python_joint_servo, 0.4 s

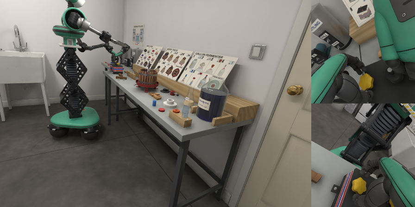R joints 66 5 -75 39 89 -106 -140, 462 -71 911, 0 1 -100, -99 12 0, 48, tips 15 15 125, 24 78 125, 6 78 125, -10 41 66, -21 39 60. L joints 20 16 -42 103 -5 -84 55, 469 64 908, 0 -1 -100, -98 -21 0, 47, tips 15 -16 125, 23 -78 126, 6 -78 126, -10 -40 66, -22 -39 59. Torso joints 379. Base. Camera -156 -1998 1184, 50 79 -35, 86 -50 10
right.servo_j([1.154, 0.095, -1.313, 0.676, 1.553, -1.858, -2.440])
right.gripper.move(0.048)
right.move_thumb(0.015, 0.015, 0.125)
right.move_index(0.024, 0.078, 0.125)
right.move_middle(0.006, 0.078, 0.125)
right.move_ring(-0.010, 0.041, 0.066)
right.move_little(-0.021, 0.039, 0.060)
left.servo_j([0.347, 0.274, -0.732, 1.800, -0.095, -1.474, 0.966])
left.gripper.move(0.047)
left.move_thumb(0.015, -0.016, 0.125)
left.move_index(0.023, -0.078, 0.126)
left.move_middle(0.006, -0.078, 0.126)
left.move_ring(-0.010, -0.040, 0.066)
left.move_little(-0.022, -0.039, 0.059)
torso.move(0.379)
base.move(0.000, 0.000, 0.000)

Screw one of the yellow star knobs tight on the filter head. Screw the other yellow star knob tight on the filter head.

right.servo_j([1.157, 0.086, -1.317, 0.661, 1.548, -1.860, -2.445])
right.gripper.move(0.039)
right.move_thumb(0.015, 0.020, 0.125)
right.move_index(0.024, 0.074, 0.125)
right.move_middle(0.006, 0.073, 0.125)
left.servo_j([0.347, 0.273, -0.737, 1.801, -0.103, -1.479, 0.969])
left.gripper.move(0.038)
left.move_thumb(0.015, -0.021, 0.125)
left.move_index(0.023, -0.072, 0.126)
left.move_middle(0.006, -0.073, 0.126)
left.move_little(-0.021, -0.039, 0.059)
